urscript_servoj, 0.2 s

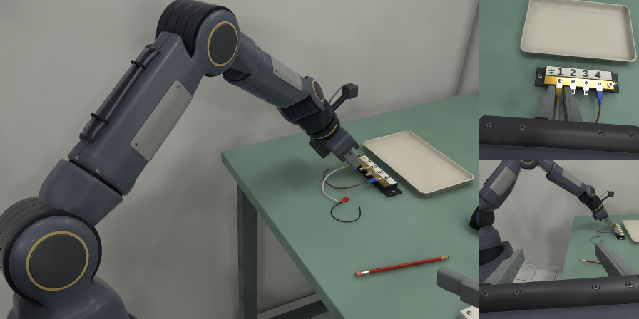R joints 11 28 -2 96 53 85 57, 455 -115 244, -7 97 -24, 100 6 -5, 110. L joints 4 53 -22 70 39 23 122, 709 328 33, 61 -10 -79, -16 -99 0, 13. Torso joints 462. Camera 21 -313 641, 44 71 -55, 84 -54 -1
servoj([0.2006, 0.4909, -0.0296, 1.6674, 0.9277, 1.4805, 0.9948]) # right
rq_move(0) # right
servoj([0.0632, 0.9289, -0.3808, 1.2209, 0.6769, 0.3985, 2.1243]) # left
rq_move(226) # left
set_torso([0.462])

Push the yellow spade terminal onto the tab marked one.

servoj([0.2007, 0.4902, -0.0296, 1.6685, 0.9276, 1.4803, 0.9944]) # right
servoj([0.0463, 0.8758, -0.3938, 1.2695, 0.6695, 0.4064, 2.1250]) # left
rq_move(133) # left
